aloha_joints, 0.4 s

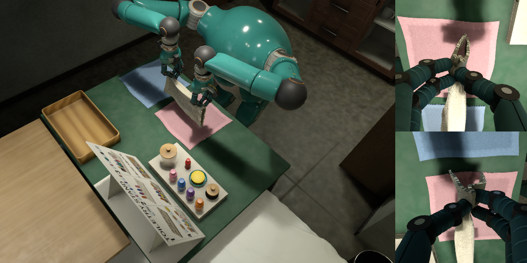R joints 121 60 -57 125 -69 102 100, 371 -92 181, 0 -1 -100, -100 7 0, 0, tips 0 5 142, 12 21 146, -12 20 146. L joints 144 67 -88 123 -62 83 80, 386 100 180, 0 -1 -100, 100 -7 0, 0, tips 0 1 143, 12 -18 145, -12 -14 146. Torso joints 355. Base. Camera 953 611 1057, -43 -39 -81, -72 69 5
[2.512, 1.170, -1.538, 2.155, -1.088, 1.452, 1.397, 0.00, 0.000, 0.001, 0.143, 0.012, -0.018, 0.145, -0.012, -0.014, 0.146, 2.105, 1.043, -1.003, 2.178, -1.199, 1.774, 1.743, 0.00, 0.000, 0.005, 0.142, 0.012, 0.021, 0.146, -0.012, 0.020, 0.146, 0.355, 0.000, 0.000, 0.000]

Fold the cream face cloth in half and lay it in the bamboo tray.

[2.512, 1.170, -1.538, 2.154, -1.088, 1.452, 1.396, 0.00, 0.000, -0.015, 0.133, 0.012, -0.009, 0.141, -0.012, 0.003, 0.139, 2.104, 1.043, -1.004, 2.176, -1.200, 1.774, 1.742, 0.00, 0.000, 0.018, 0.134, 0.012, 0.008, 0.141, -0.012, 0.005, 0.141, 0.355, 0.000, -0.014, -0.001]
